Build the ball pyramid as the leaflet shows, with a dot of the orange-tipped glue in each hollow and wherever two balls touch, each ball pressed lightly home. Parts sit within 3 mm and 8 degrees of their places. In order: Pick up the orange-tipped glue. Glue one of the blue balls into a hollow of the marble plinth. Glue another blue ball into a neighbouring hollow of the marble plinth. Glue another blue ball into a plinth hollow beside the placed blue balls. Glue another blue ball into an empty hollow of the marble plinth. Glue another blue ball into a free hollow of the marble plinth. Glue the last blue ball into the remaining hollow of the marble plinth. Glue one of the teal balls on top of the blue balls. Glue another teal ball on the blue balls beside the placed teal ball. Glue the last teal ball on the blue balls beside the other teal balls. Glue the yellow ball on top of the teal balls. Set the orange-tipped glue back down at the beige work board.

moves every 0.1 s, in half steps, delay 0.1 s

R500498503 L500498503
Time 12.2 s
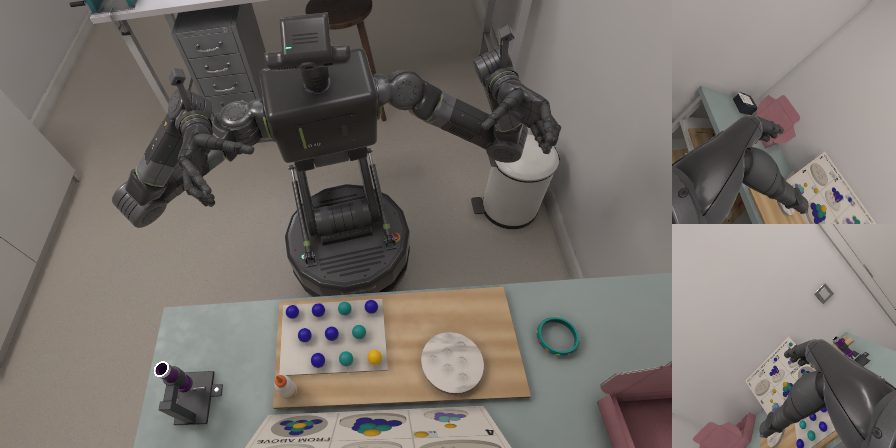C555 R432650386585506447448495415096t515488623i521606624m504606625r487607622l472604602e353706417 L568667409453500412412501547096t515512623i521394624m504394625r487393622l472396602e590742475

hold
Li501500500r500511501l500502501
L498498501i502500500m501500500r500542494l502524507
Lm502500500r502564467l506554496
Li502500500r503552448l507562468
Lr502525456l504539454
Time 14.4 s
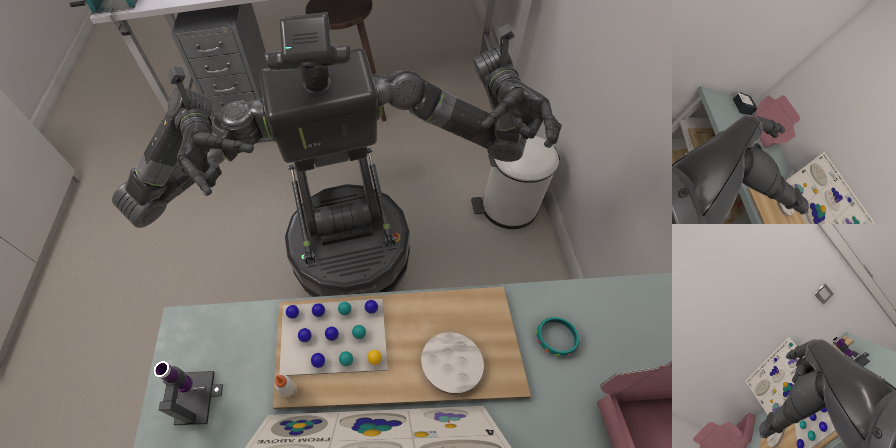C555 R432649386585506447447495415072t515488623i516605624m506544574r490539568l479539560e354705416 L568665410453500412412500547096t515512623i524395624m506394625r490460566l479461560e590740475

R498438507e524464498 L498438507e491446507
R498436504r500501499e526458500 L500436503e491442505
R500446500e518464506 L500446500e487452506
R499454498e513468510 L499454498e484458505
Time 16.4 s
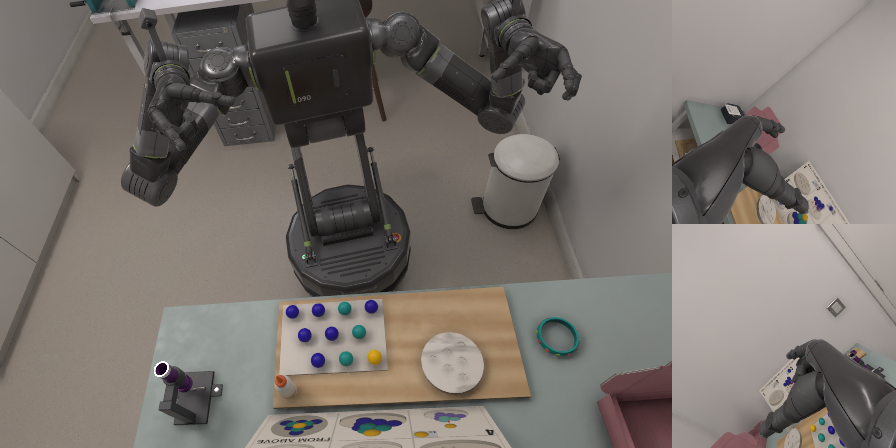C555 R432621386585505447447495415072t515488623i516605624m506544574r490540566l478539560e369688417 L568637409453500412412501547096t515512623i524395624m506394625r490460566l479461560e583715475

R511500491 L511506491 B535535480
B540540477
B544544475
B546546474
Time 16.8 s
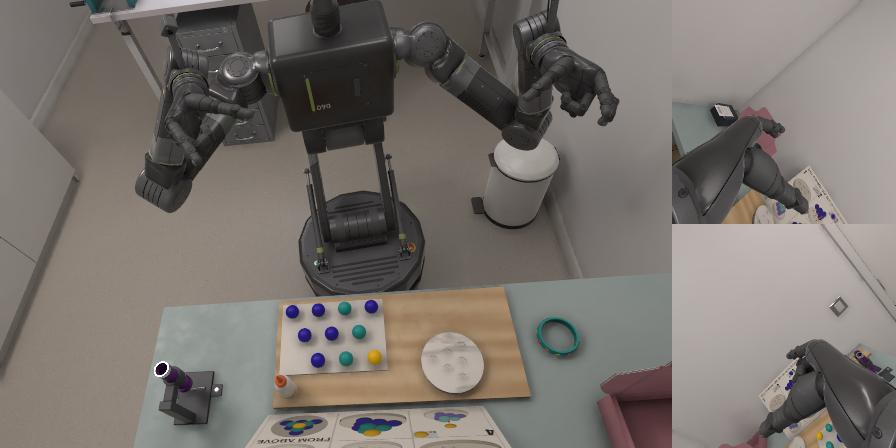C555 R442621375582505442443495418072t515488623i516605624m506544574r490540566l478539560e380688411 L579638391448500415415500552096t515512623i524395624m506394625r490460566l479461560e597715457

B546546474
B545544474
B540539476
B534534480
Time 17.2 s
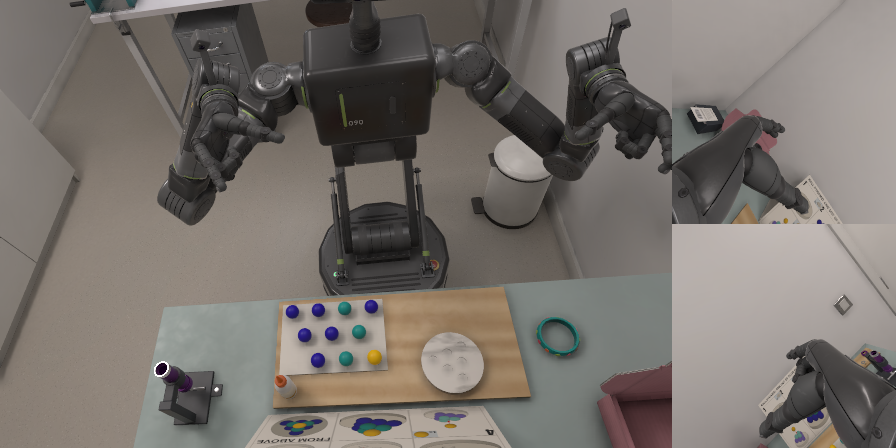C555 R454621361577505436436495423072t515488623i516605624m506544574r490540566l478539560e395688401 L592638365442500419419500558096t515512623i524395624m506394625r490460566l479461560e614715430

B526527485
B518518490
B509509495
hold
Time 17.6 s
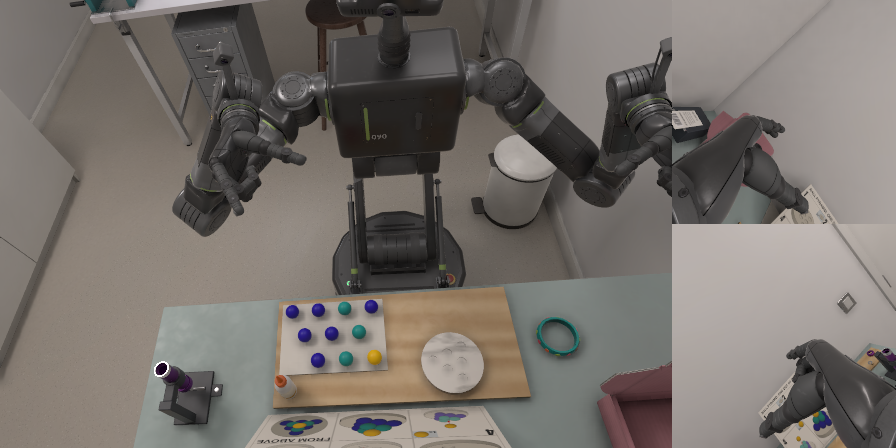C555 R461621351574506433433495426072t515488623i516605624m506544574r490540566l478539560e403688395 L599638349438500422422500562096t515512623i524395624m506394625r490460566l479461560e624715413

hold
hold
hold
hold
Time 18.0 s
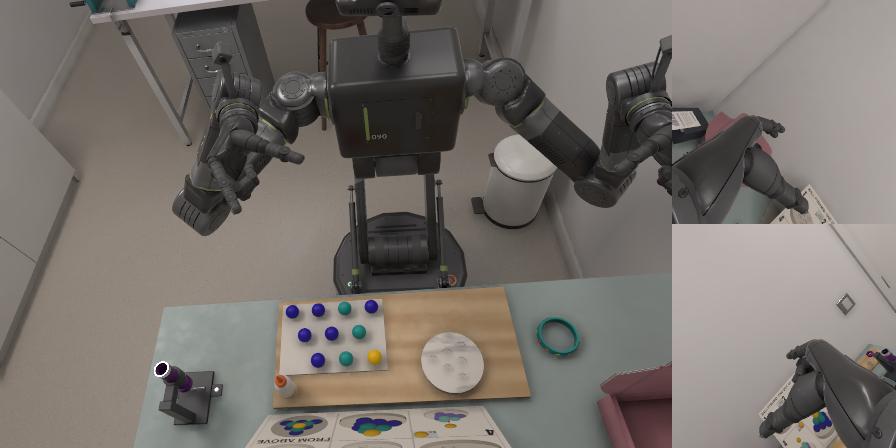C555 R460621352573505432432495426072t515488623i516605624m506544574r490540566l478539560e404688395 L598637349437500422422501563096t515512623i524395624m506394625r490460566l479461560e625715412

hold
hold
hold
R492514499501500517500t500504501i500497501 L488510489503508498500t500496501i500507501m500504500
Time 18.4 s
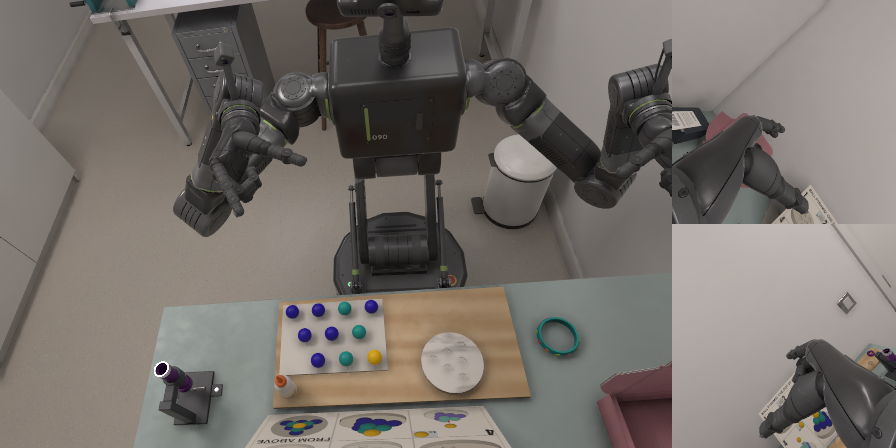C555 R461621351573505432433495426072t515488623i516605624m506544574r490540566l478539560e404688394 L599638348437500422422500563096t515512623i524395624m506394625r490460566l479461560e625715412

R485532494503498536500t500509501i499491501 L478524472508516494500t500491501i500512501m500509500
R477554487505494557500t500511501i500489501 L457542455513526490500t500489501i500514501m500512500
R473568486505490573500t500513500i500488500 L436548451513532484500t500487500i500512500m500512500
R472584484505484586500t500512500i500487500 L410544461509540480500t500488500i500511500m500512500
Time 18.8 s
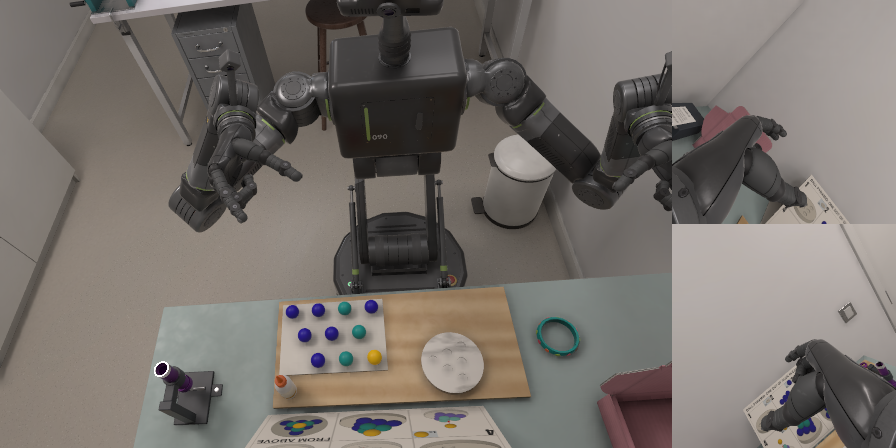C555 R459628350572522434436482425060t515496624i515597625m506544574r490540566l478539560e399689399 L595643344430506428428500570085t515504624i524406626m506402625r490460566l479461560e624716412

R474590487505478593500t500513500i500487500 L392536476503544478500t500488500i500504500m500512500
R478596489505470593500t500514500i500487500 L381534485501546482500t500493500i500504500m500505500
R482598494504464592500t500503500i500498500 L378536488502548486500t500495500i500503500m500505500
R483600495501456588500t500506500i500495500m500500499r500500499l501500499 L381542480505548493500t500497500i500503500m500501500
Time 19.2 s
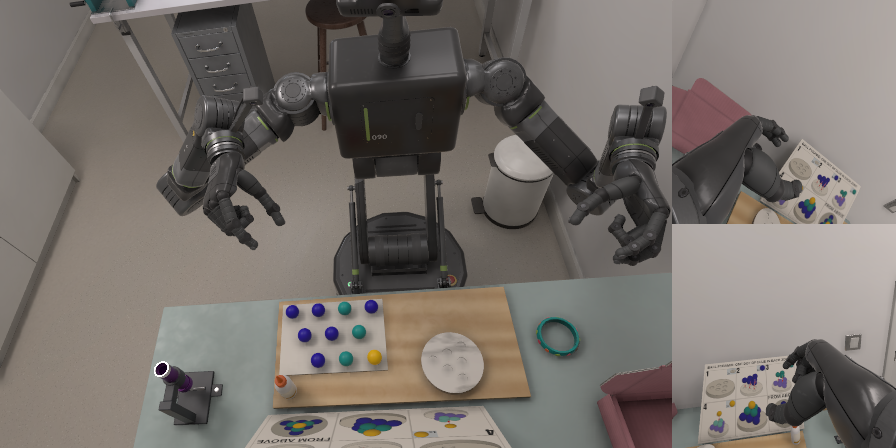C555 R453647347554563444467454417036t515511624i515581625m506544574r490540566l478539560e389690412 L574652339415519451451505587060t515490624i524415626m506416625r490460566l479461560e620717409

R486600498500452587500t500501500i500496500m501500500r500499500l501500500 L387548470509544498500t500499500m500502500
R492602503498446584500t500503500 L389554463511542504500t500497500i500502500m500502500
R499602508494440579500t500503500i500497500m500500501r500500501 L388554462512540508500t499500500i500501500m500501500
R504600515490434574500t500501500 L388556462513536510500
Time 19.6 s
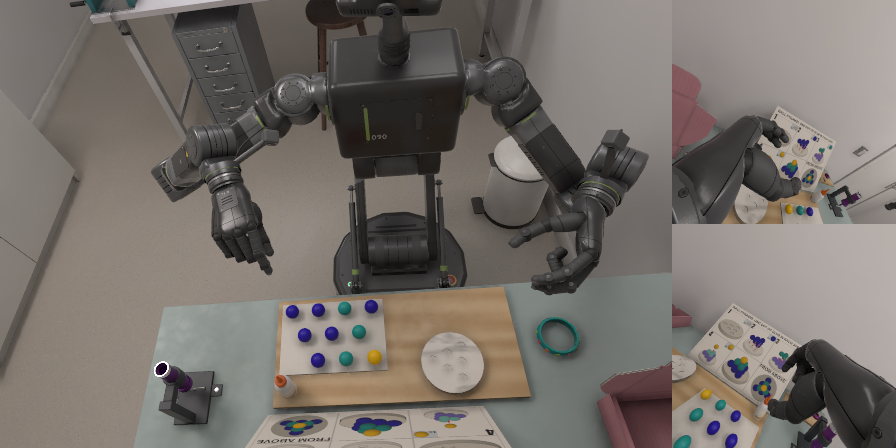C555 R449668347524587457523452416030t515515624i515576625m507544574r490540566l479539560e384690422 L551661334405523480480501598055t515488624i524418626m506417625r490460566l479461560e611720402

R508600519488430571500t500505499i500495499m500500499r500501499l500500499 L388554462513532510500t500501500i500499500
R506600521487426567500t499500500i499500500m500500499r500501500l499500500 L389554463513528510500e418520471
R502604519486424562500t500504500i500496500r500500499l500500499 L387556465512524508500e416518475
R494606512486424552500t500500501i500502501m500500501r500500501l500500501 L386556466509520508500
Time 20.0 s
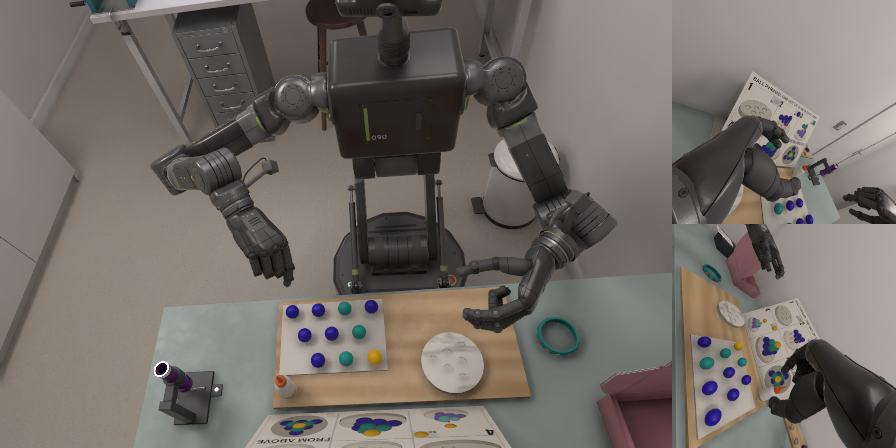C555 R449688350500590456577471442025t515519624i515572625m506544574r490541566l479539559e381692428 L529672327402517505503492600055t515488624i524418626m506418625r490460566l479461560e597723396

R489606509488428543500t500501500l501500500 L386554466508516507500
R488586504491442530500 L389554466505510503500e453492479
R490564503492456522500 L387554465503508500500e476476473
R497532502493476511500 L391552466499504496500e487464467
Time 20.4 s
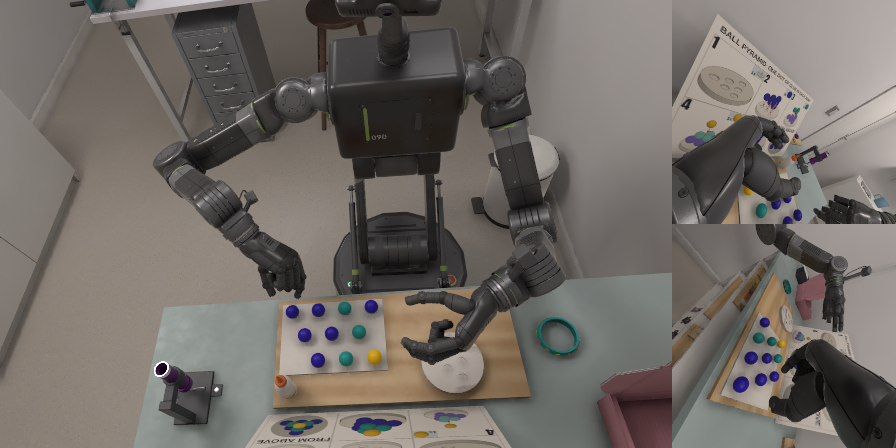C555 R447708351497585448599495486025t515519624i515574626m506544574r490540566l479539560e381695433 L506683321402512518516487598055t515488624i524418626m506418625r490460566l479461560e583725392

R500510503498490504500 L393552468497500492500e477460465
L393550468491496489500e455466469
R501496502500500500500 L393550468487496487500e432474475
L397548470483494485500
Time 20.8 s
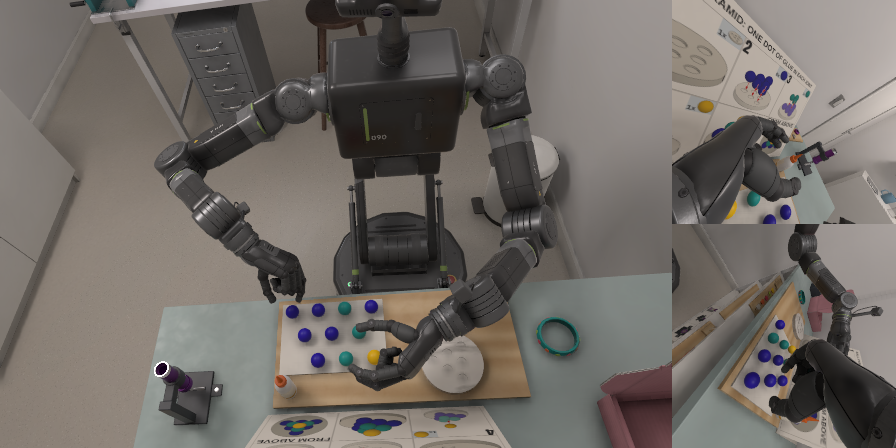C555 R447713351499584446600500497025t515519624i515574626m506544575r490540566l479539559e381696434 L484694314403517520518488598055t515488624i524418626m506418625r490460566l479461560e578718386

L405542474482492484500
L427532479484492487500
L448520486487494490500e461480490
L475510492
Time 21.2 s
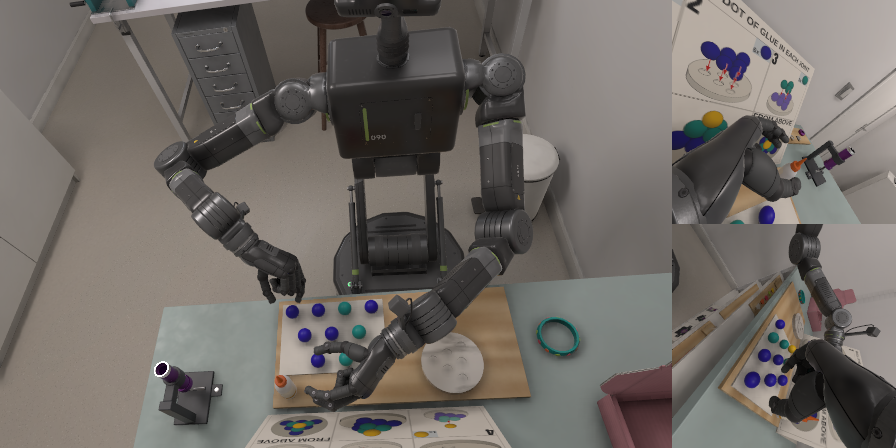C555 R446713351499584445600500497025t515519624i515574626m506544575r490540566l479539559e381696434 L464703309405528514514497599055t515488624i524418626m506418625r490460566l479461560e563714383

hold
hold
hold
hold
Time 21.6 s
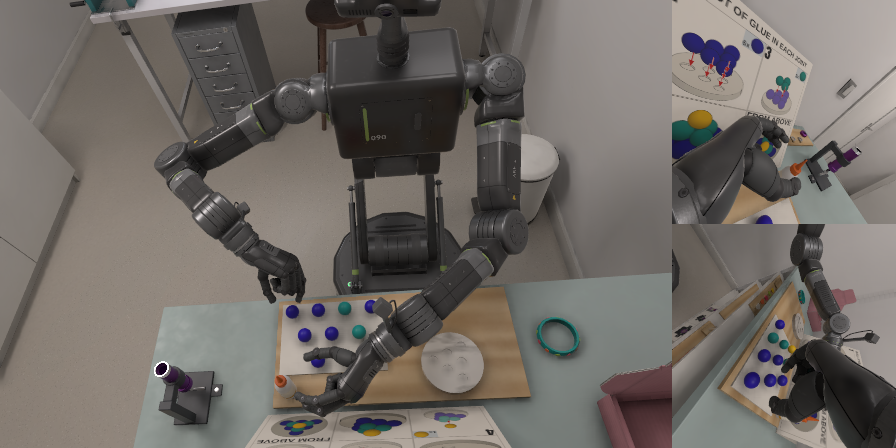C555 R447713351499584445600500497025t515519624i515574626m506544575r490540566l479539559e381696434 L461705307405530512513500599055t515488624i524418626m506418625r490460566l479461560e561713382

hold
hold
R502496503 L504496502
hold
hold
L502496503
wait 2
L494512502
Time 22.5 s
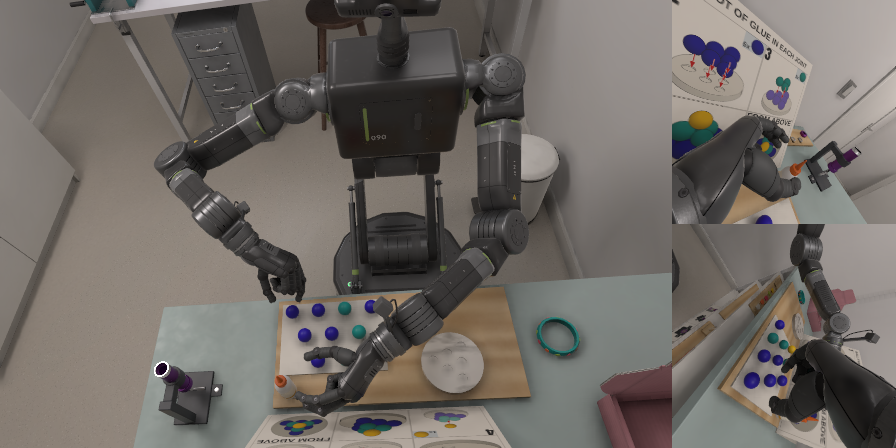C555 R447713351499584445600500497025t515519624i515574626m506544575r490540566l479539559e381696434 L461705307405530512512500599055t515488624i524418626m506418625r490460566l479461560e561713382

L485530504e493500501
L474548506e493494498
L467554506499500498500e491488495
L461554506e481484492
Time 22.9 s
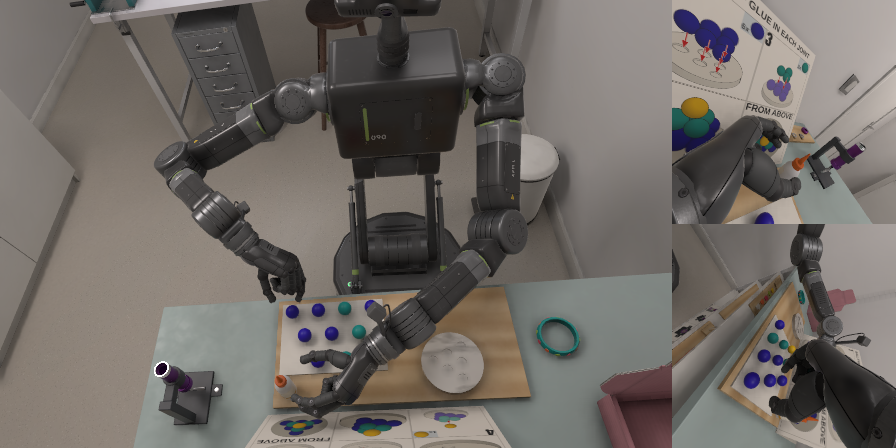C555 R447713351499584445600500497025t515519624i515574626m506544575r490540566l479539559e381696434 L458711308405530512512500599055t515488624i524418626m506418625r490460566l479461560e561713382

L459546507e474482493
L464534506e474480493
L474522506e478482495
L485510504e486488498
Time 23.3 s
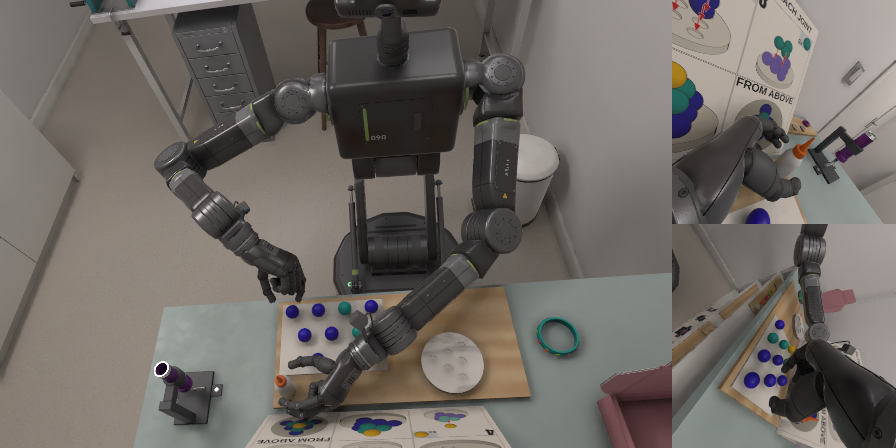C555 R447713351499584445600500497025t515519624i515574626m506544575r490540566l479539559e381696434 L450721309406531512513500599055t515488624i524418626m506418625r490460566l479461560e557710381

hold
hold
Lt500497500i500503500m500503500
Lt500495500i500505500m500505500
Lt500495500
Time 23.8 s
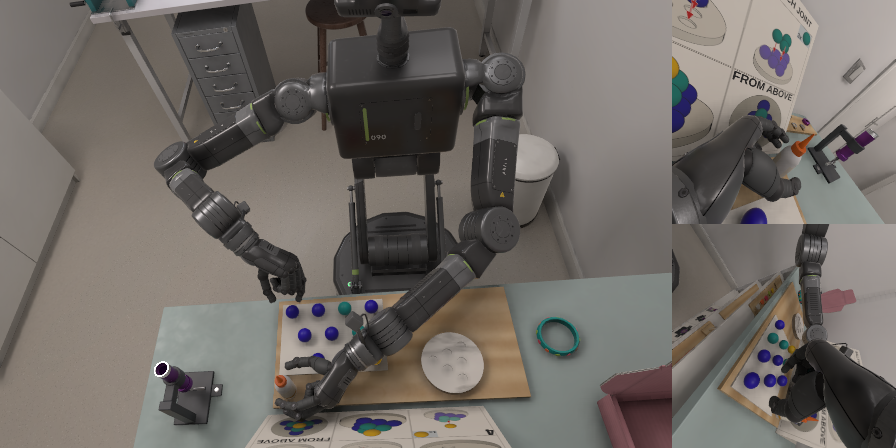C555 R447713351499584445600500497025t515519624i515574626m506544575r490540566l479539559e381696434 L448722309406531512512500599054t515488624i524418626m506418625r490460566l479461560e555708380

Lt500496500i500505500m501505500
Lt500496500i500506500m501505500
Lt500496500i500506500m500505500
Lt500496500i500506500m500505500
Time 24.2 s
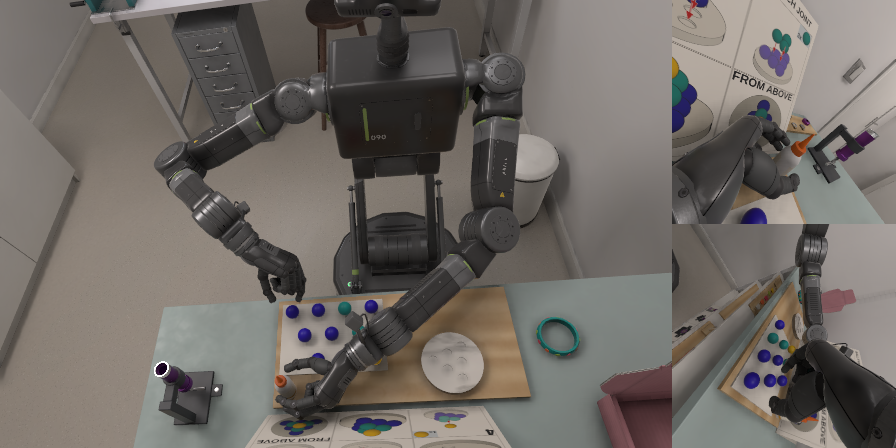C555 R447713351499584445600500497025t515519624i515574626m506544575r490540566l479539559e381696434 L448722309406531512512500599042t515482624i524425626m507425625r490460566l479461560e555708380

Lt500496500i500506500m500505500
Lt500496500i500506500m500505500
Lt500496500i500506500m500505500
Lt500501500i500502500m500505500
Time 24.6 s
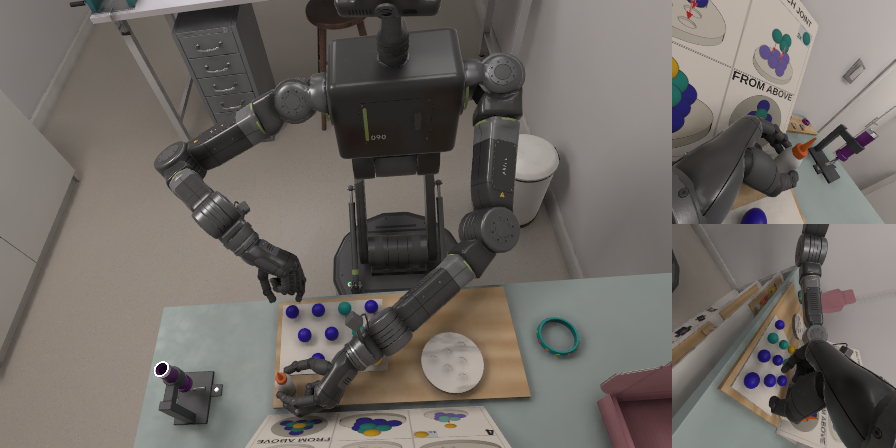C555 R447713351499584445600500497025t515519624i515574626m506544575r490540566l479539559e381696434 L448722309406531512512500599031t515478624i524432626m506431625r490460566l479461560e555708380

Lt500497499i500503499m500501499
Lt500493499i499503499m500502499r500500498l500500498
Lm500501499r500500497l501500497
Lt500492499i499503499
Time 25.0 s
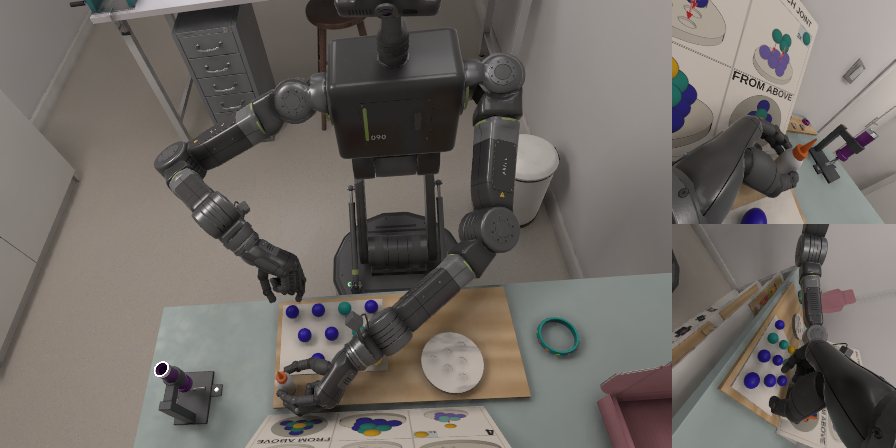C555 R447713351499584445600500497025t515519624i515574626m506544575r490540566l479539559e381696434 L448722309406531512512500599030t515478624i524434626m507433625r490460566l479461559e555708380

Lm500502499r500500497l501499497
Li500504499r500500497
Lt500494499l500500498
Lr500499498l500499498
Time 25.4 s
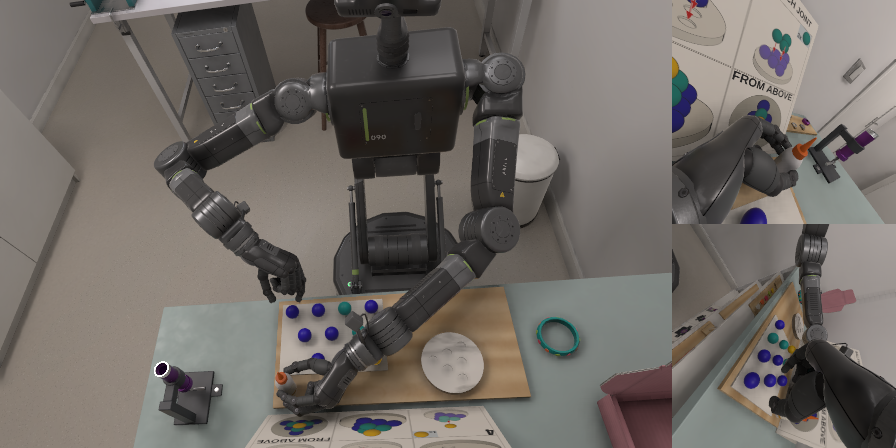C555 R447713351499584445600500497025t515519624i515574626m506544575r490540566l479539559e381696434 L448722309406531512512500599029t515477624i524434625m507433625r490460561l479460555e555708380

hold
L502486503
L502464503e512474486
L501434502498500501500e522446473
L503408500e523428468
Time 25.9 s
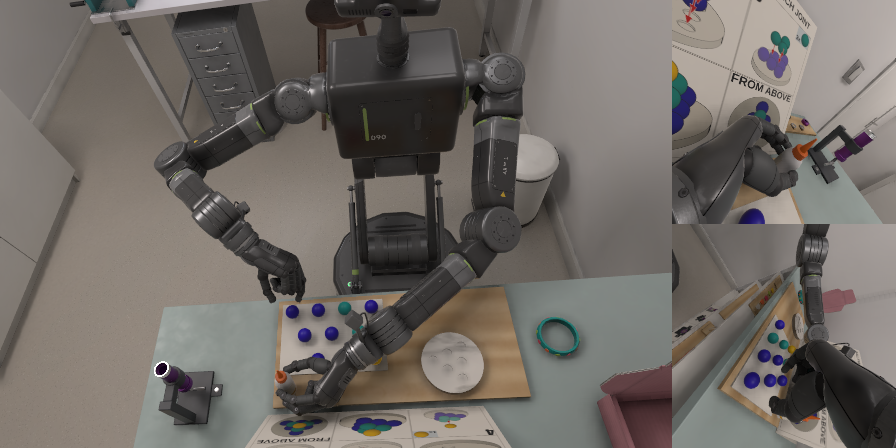C555 R447713351499584445600500497025t515519624i515574626m506544575r490540566l479539559e381696434 L448719309406531512512500599029t515477624i524434626m507433625r490459560l479459554e556707380

L508394504496502498500e523432474
L521392507488502492500e529438479
L536412510472506481500t502493499i499504499r500499499
L552444510455510469500
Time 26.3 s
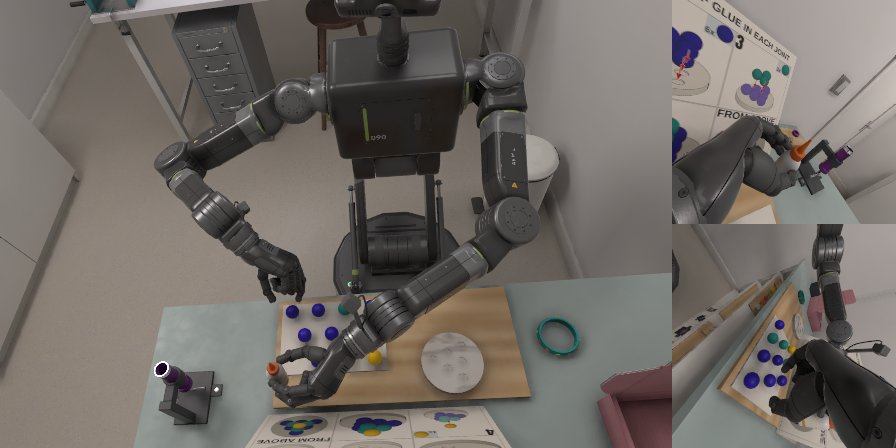C555 R447713351499584445600500497025t515519624i515574626m506544575r490540566l479539559e381696434 L450701309406533511513503599028t514477624i524434625m507433625r490459560l479459554e561694374

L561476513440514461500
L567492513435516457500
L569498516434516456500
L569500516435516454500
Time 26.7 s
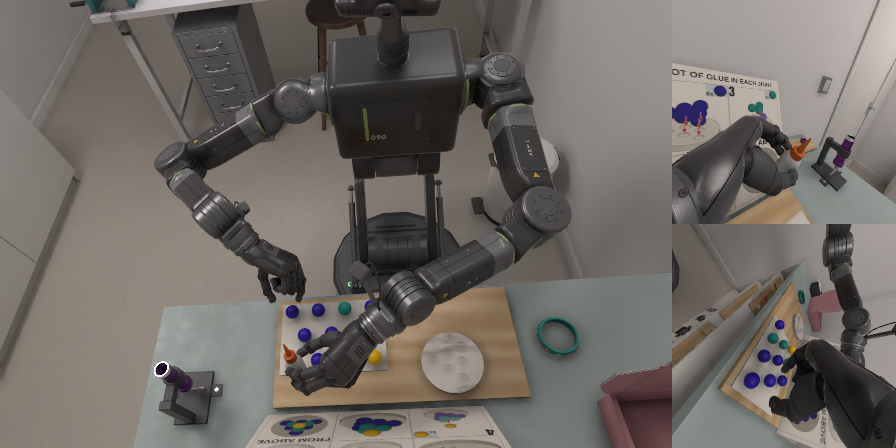C555 R447713351499584445600500497025t515519624i515574626m506544575r490540566l479539559e381696434 L461695310418557502525533591027t515476624i524434625m507433625r490458559l479459554e573686372

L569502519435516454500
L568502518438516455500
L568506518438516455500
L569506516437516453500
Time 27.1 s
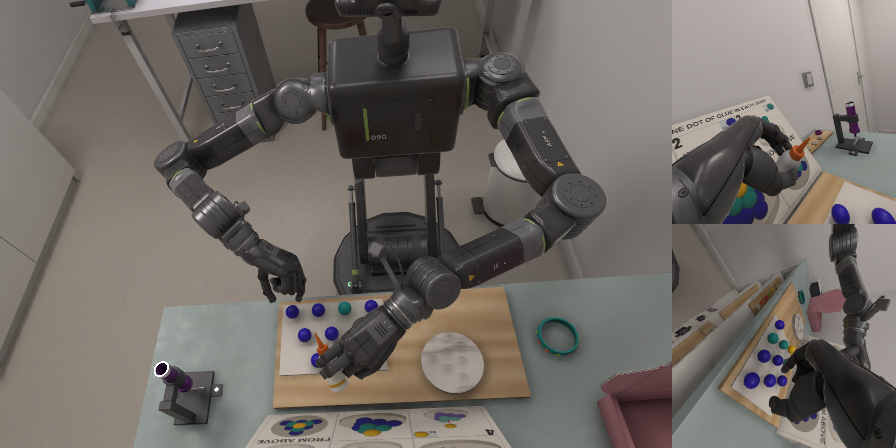C555 R447713351499584445600500497025t515519624i515574626m506544575r490540566l479539559e381695434 L475696312438576479548557567027t515476624i524434625m507434625r490458559l479459554e587680374

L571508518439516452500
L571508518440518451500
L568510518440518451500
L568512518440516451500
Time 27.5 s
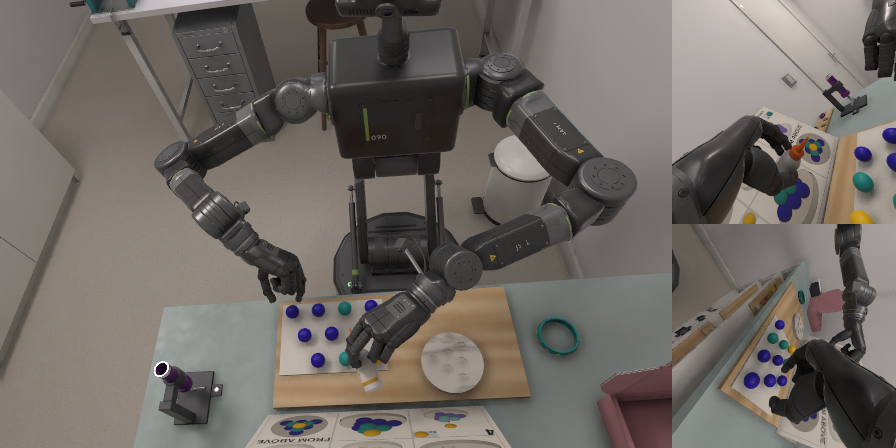C555 R447713351499584445600500497025t515519624i515574626m506544575r490540566l479539559e381695434 L489698314460578452573559535027t515476624i524434626m507434625r490458559l479459554e598674377

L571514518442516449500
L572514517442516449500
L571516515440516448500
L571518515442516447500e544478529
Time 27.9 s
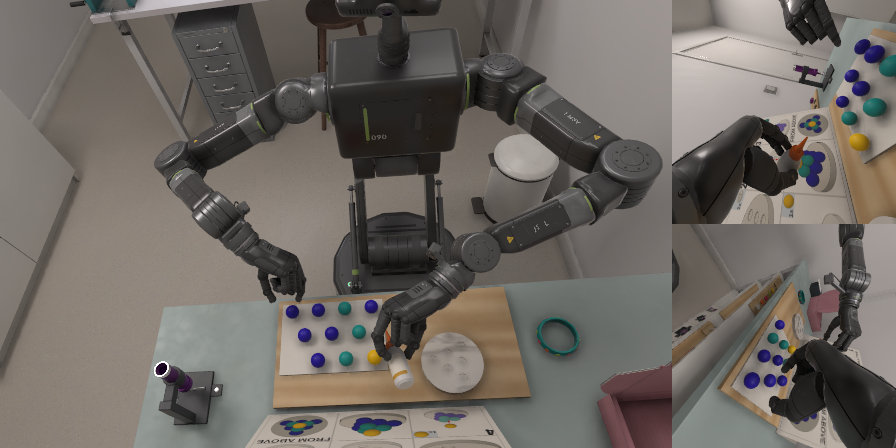C555 R447713351499584445600500497025t515519624i515574626m506544575r490540566l479539559e381695434 L503701316478563426592538505027t516476624i524434626m507434625r490458559l479459554e609670382

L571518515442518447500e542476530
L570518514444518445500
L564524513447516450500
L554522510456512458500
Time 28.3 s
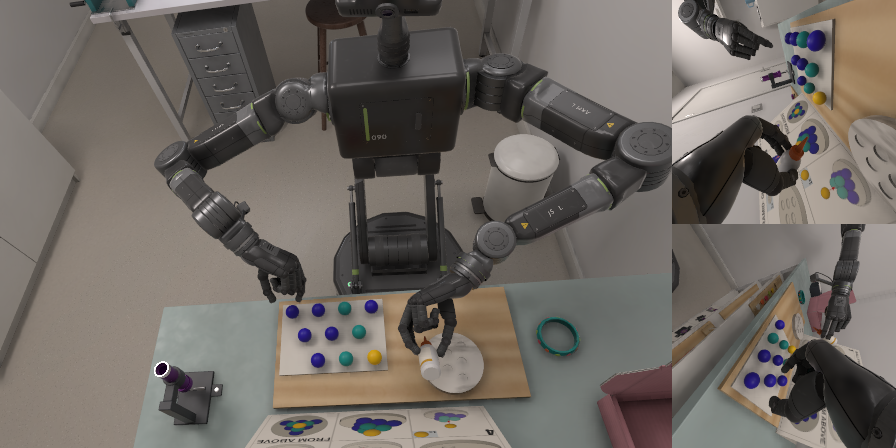C555 R447713351499584446600500497025t515519624i515574626m506544575r490540566l479539559e381696434 L517704318486536408599501485027t516476624i524434626m507434625r490458559l479459554e618667388

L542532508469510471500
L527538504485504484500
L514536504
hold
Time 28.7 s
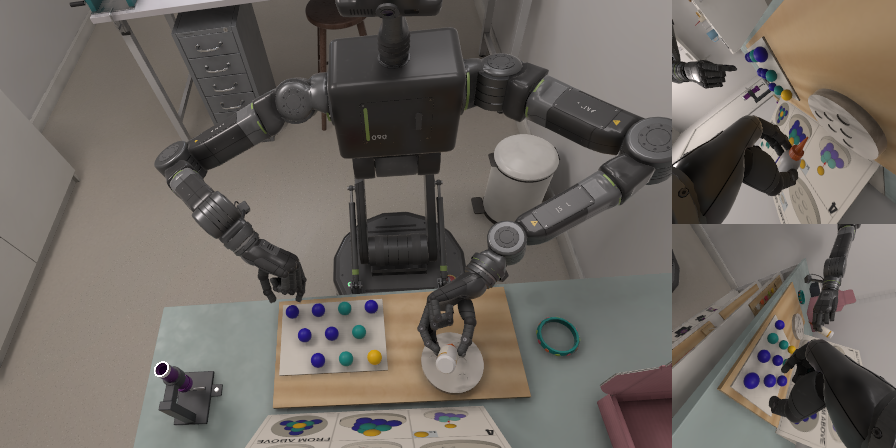C555 R447713351499584445600500497025t515519624i515574626m506544575r490540566l479539559e381696434 L526709319485517403595476481027t516476624i524434626m507434625r490458559l479459554e623670392

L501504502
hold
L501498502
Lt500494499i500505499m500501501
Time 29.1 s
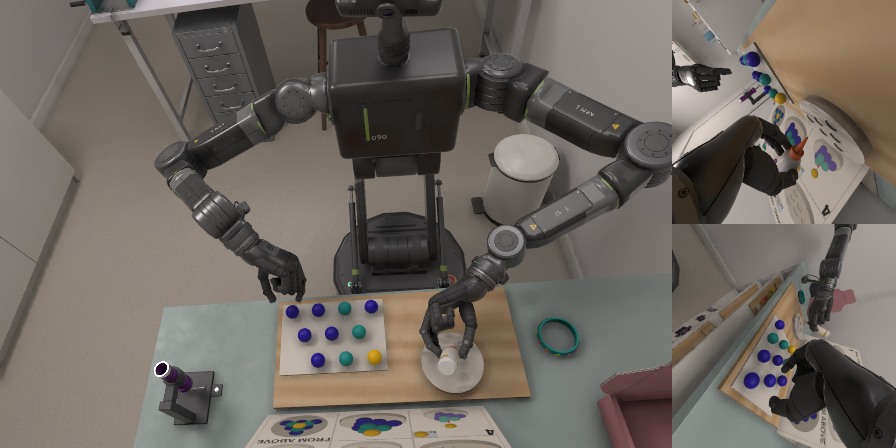C555 R447713351499584445600500497025t515519624i515574626m506544575r490540566l479539559e381696434 L526712319486517403595475482027t516476624i524434626m507434625r490458559l479459554e623672392

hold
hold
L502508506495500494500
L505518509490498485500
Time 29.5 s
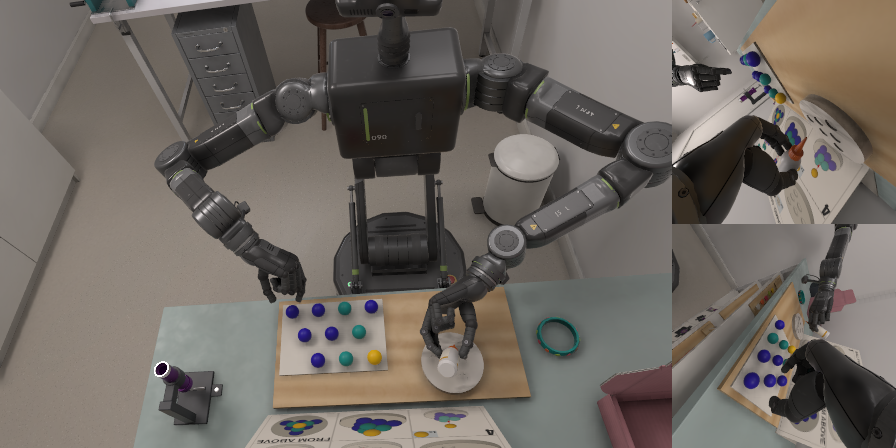C555 R447713351499584445600500497025t515519624i515574626m506544575r490540566l479539559e381696434 L526712319486517403595475482027t515476624i524434626m507434626r490458559l479459554e623672392

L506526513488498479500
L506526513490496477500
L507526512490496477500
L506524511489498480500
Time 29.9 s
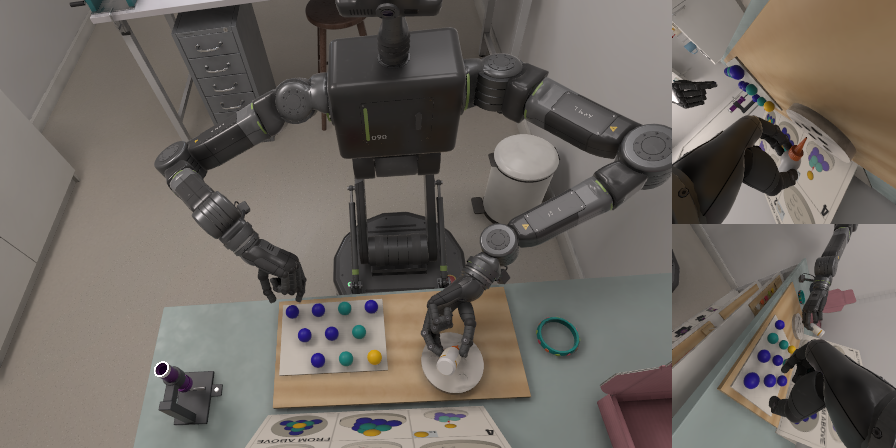C555 R447713351499584445600500497025t515519624i515574626m506544575r490540566l479539559e381696434 L527717321490512401591461486027t515476624i525434626m507434626r490458559l479459554e622672391

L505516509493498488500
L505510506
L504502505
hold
